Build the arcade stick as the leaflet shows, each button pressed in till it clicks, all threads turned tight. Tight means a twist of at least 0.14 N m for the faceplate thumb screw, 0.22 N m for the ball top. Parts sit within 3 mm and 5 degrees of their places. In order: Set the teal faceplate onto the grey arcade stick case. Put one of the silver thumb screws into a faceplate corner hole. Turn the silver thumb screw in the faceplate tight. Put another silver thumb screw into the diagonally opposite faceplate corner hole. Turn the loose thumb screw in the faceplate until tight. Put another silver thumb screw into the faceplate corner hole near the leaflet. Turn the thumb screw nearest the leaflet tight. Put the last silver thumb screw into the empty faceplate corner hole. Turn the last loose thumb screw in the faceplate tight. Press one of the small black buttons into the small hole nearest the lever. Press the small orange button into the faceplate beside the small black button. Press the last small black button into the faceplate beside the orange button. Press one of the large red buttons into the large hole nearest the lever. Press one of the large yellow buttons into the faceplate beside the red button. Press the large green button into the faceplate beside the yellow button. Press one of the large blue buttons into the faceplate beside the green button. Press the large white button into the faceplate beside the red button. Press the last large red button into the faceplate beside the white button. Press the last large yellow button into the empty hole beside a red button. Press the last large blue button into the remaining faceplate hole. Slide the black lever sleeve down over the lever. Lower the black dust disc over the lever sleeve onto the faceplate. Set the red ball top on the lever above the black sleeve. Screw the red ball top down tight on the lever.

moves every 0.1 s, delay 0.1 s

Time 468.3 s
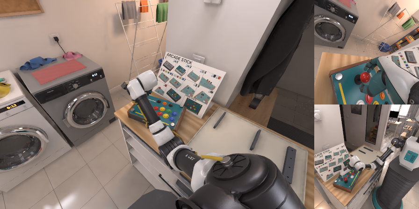C543 R482624393500600500469500595042t515519624i524576625m507577626r490540562l479539557e520618310 E462542

R500498499500445501500r500500502
R501498499499445501500r500500502l500500502
R500497500499445501500t500504500i500495500m500495500r500500502
R500497500499445501500
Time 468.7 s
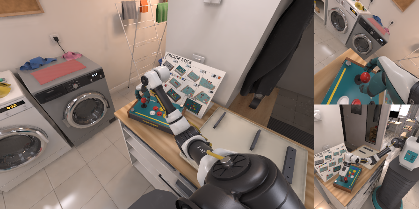C543 R482624393501600500413501549042t515518624i524575625m507576625r490540564l479539559e534612319 E462542

R500497499500449501500t500504500i500495500m500495500
R500497498500468501500t500503500i500495500m500495500
R499497498500492501500t500503500i500496500m500495500
R500498498500520500500t499500500
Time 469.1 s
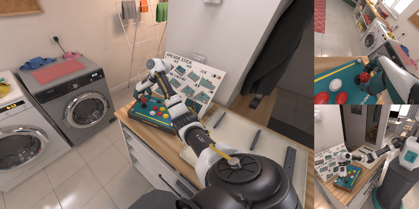C544 R482624393500600500401500487032t515522624i524569625m507570625r490540566l478539560e529601328 E462542

R501498498500541500500t500504499m500499499l501500499
R501498497500553500500t501510498i499497499m499496498r500500497l501500497
R500498498500555500500t502516496i499493498m499493497
R499498499500555500500t502514497m499491497r500500497
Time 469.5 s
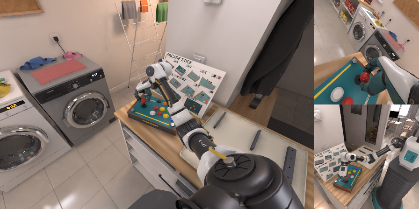C543 R482624393500600500405501531029t514524624i524568626m507569625r490540565l479539559e535608322 E462542

R499498499501554500500t502514497i499490498m500490497r500500497l501500497
R499498498501555500500
R499497498501555499500r500500497
R499498498500555499500r500501497l500500498
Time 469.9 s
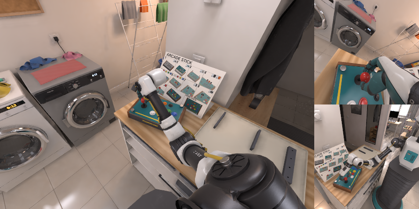C543 R482624393499600500450500587027t515525624i524567625m506568625r490540561l479539555e526617312 E462542

R499498498500555499500
R499498498500555499500t502515497r500501497l500500498
R499498498500555499500
R499498497499555499500
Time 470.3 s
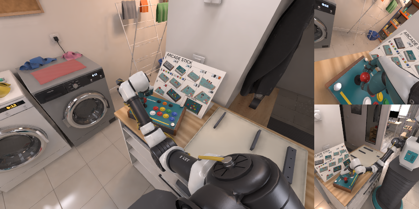C543 R482624393499600500522500598027t515525624i524567626m506568625r490541558l479539553e507617307 E462542

R499498497499552499500t501511498i499493498m500493498r500501499l500501499
R499497497499533499500t500503499i499497499m500497499r500501500l500501500
R499497497500508499500t500499500i500501500m500501500r500500501l500500501
R499498497500479499500t500497500i500503500m500503500
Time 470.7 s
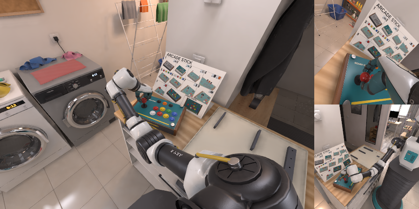C544 R482624393499600500576500565027t515525624i525568626m506568626r490542557l479540552e496608310 E462542

R499498497499459500500t500495500i500505500m500505500
R500498498499448500500t500493500i499507499m500506499r500500502l500500502
R500498499500446500500t500495500m500505499
R501499499501445500500i499503500m500503500r500499506l500501504
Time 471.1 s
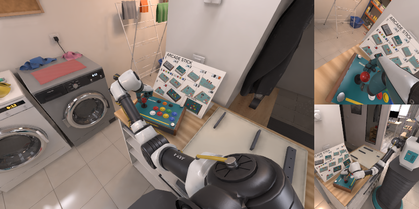C543 R482624393500600499542501591037t515521624i524573626m506574626r490541558l478540553e502614308 E462542

R500499499500445500500m500501500l500500503
R500498499500445500500i500499500m500499500l500500503
R500498499500445501500r500500502
R501498499500445501500r500500502l500500502
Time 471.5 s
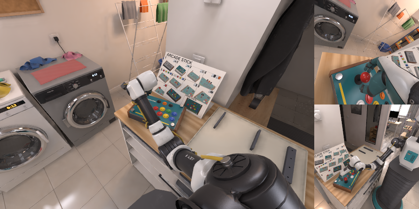C543 R482624393501600500469500595043t515518624i523576625m506576625r490540564l478540557e519618310 E462542

R501498499499445501500
R500498499499445501500
R500497499499445501500t500505500i500496500m500495500l501499501
R500497499499445501500
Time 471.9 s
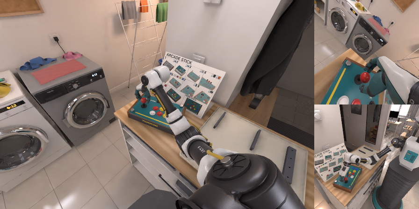C543 R481624393501600500413501549042t515518624i524575625m506576625r490540566l478540559e534612319 E462542

R500497500499449501500i500496500m500495500
R500497499499468501500t500504500i500496500m500495500
R500497498500492501500i500496500m500496500
R501498497500521500500t500499500i500496500
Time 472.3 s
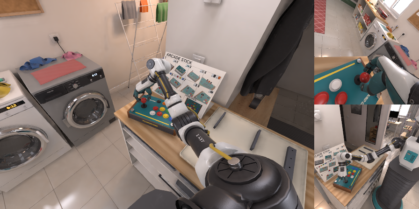C544 R482624393500600500401500487033t515522624i524571625m506570625r491540566l479539560e529600328 E462542

R501498498500541499500t501502500i500501500m500500499
R500499498500552500500t501508499i500499500m500497499r500501498l500500498
R499498498501554500500t501515497i499496499m500494498r500500497l500500497
R499499498501555500500t501516496i499493498m499491497l501500497
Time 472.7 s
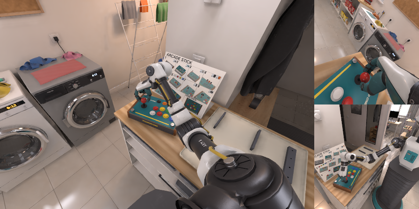C543 R482624393500600500405500530030t515524624i524569625m506569625r491540566l479539560e535608322 E462542

R499498498500555500500t502514496r499500497l501501497
R499498498500555500500t503515496i499492498m499489497r499500497
R499498498500556499500m500489497l500500498
R499498498500555499500r500500497l500500498
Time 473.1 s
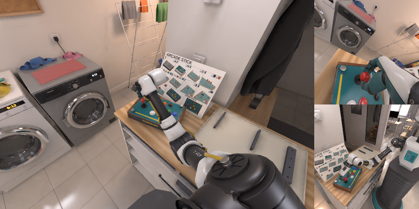C543 R482624393499600500450500587026t514527624i524568625m506569625r490540562l479540556e526617312 E462542

R499498498500555499500l500500498
R499498498500555499500
R499498498500555499500r500501497l500501498
R498498498499555499500
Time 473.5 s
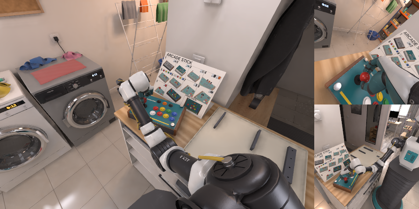C543 R482624393499600500522500598026t515526624i524568625m506568625r490540559l479540554e507617307 E462542

R498498498499552499500
R498498498499535499500
R499498497500516499500r500501499l500501499
R499498497
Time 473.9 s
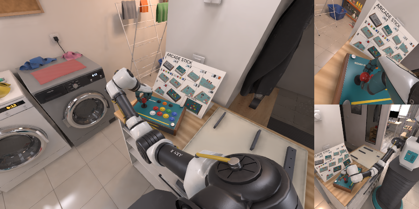C544 R482624393499600500577500564026t515526624i524568625m506568625r490541557l478541552e496608310 E462542

hold
Rt501515496r500502499
R499498498499498500500t500508498i499496499m500495498r500501500
R499498498499496500500t500499500i500499500m500499500r500499500
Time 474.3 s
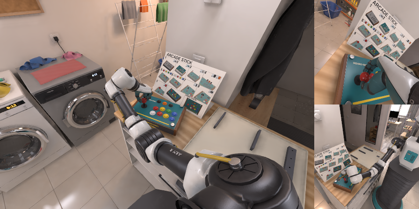C544 R482624393500600501579500562026t515527624i524568625m506568625r490543556l478542551e495607311 E462542

R499498498499485500500t500498500i500502500m500502500
R499498497499467500500t500496500i500504500m500504500r500499500
R499498498500452500500t500494500i500506500m500507500r500499502l500499501
R500498498500446500500t500494500i500507500m500506499r500499504l501497503
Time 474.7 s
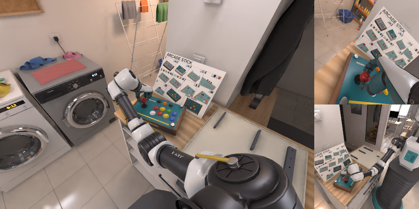C543 R482624393500600499557501582033t515524624i524571625m506572626r490541556l478542551e498610309 E462542

R501498499500446500500i500503500m500503499r500499507l501498505
R501498499500445500500l500499503
R501498499500445501500m500499500l500500502
R500498499500445501500r500500502l500500502
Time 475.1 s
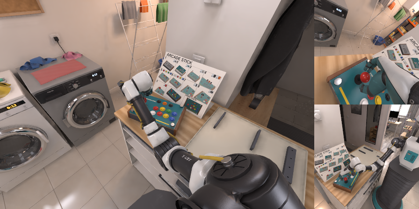C543 R482624393501600500487500599042t515519624i524576625m506576625r490540563l478539555e512618308 E462542

R500498499500445501500r500500502
R500498499500445501500r500500502
R501498499499445501500r500500502l500500502
R501498499499446501500
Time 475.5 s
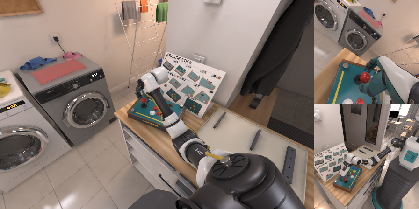C543 R481624393501600500423500564042t515518624i524575625m506575625r490540565l478539557e530615315 E462542

R501498499499446501500t500504500i500495500m500496500l501500502
R500497500499446501500
R500496499500457501500m500496500
R499497498500478501500t499503500i500495500m500496500
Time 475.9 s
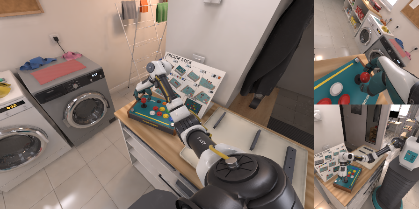C543 R482624393500600500400500497035t516522624i524571625m506572625r490540566l479539559e532604325 E462542

R500498498500507500500t499503500m500496500
R501498498500533500500i500496500m500496500
R501498498500548500500t500502500i499500500m501500500
R500498498500554500500t501507499i499497499m500498499r500500498l500500498
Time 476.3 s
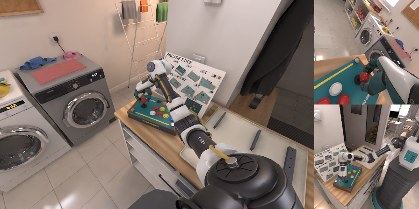C544 R482624393500600500401500513030t514523624i524568625m506568625r490540566l479539559e532604325 E462542

R499498498500554500500t502513497i499494498m500494497r500500497
R499499498501555500500t502514496i499493498l500500497
R499499499501555500500t502515496i499492498m500491497r500500497l501500497
R499498499500556500500r500500497
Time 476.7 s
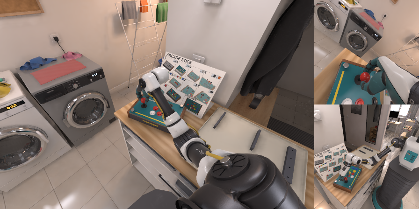C543 R482624393500600500435500576026t515526624i523567625m506569625r491540563l479539557e532615316 E462542

R499498498500555499500l501501498
R499498498500555499500r500500497l500500498
R499498498500555499500l500500498
R499498498500555499500
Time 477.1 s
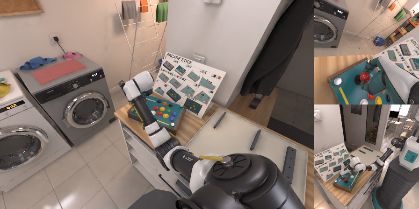C543 R482624393499600500504500600026t515527624i524567625m507569625r491540560l479540554e514618308 E462542

R499498498499555499500r499501498l500501498
R499498498499554499500
R499498498500542499500t500507499i500496499m500495499r500500499
Rt500499500i500499500m500499500r501499501l500499501
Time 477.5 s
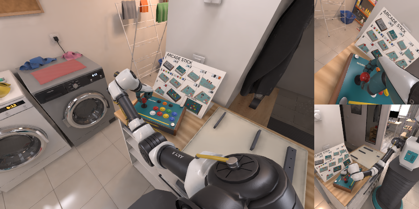C544 R482624393499600500569501572026t515527624i524567625m507569625r490540558l479540552e499611309 E462542

R499498497499494499500t500498500i500502500m500502500l500499501
R500498497499468500500t501496500i500504500m500504500
R500499497499452500500t500494500i500506500m500505500r500500502l500500502
R501498498500446500500i500506500m500505500l500500503
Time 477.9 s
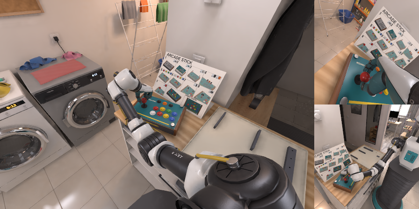C543 R482624393499600500558500582032t515524624i524571625m507572625r491539559l479539553e498611309 E462542

R501498499500445500500i499505500m500502500r499501504l500499503
R500498499500445500500t500498501i500502500r499501504l501499503
R500498499500445500500
R500498499500445501500i500499500r500500502l500500502
